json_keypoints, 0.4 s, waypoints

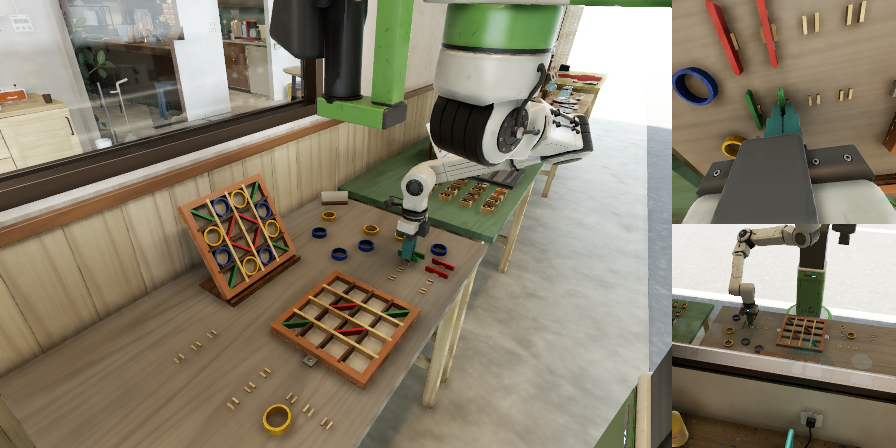R 522 -268 34, 0 0 -100, -1 100 0, 6. Base. Camera 175 571 650, 51 -70 -51, -80 -60 2
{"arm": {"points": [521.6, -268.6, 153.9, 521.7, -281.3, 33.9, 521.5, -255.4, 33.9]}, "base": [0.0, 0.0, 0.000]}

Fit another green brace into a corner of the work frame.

{"arm": {"points": [526.8, -249.9, 187.0, 529.7, -260.3, 67.1, 525.5, -240.8, 67.0]}}
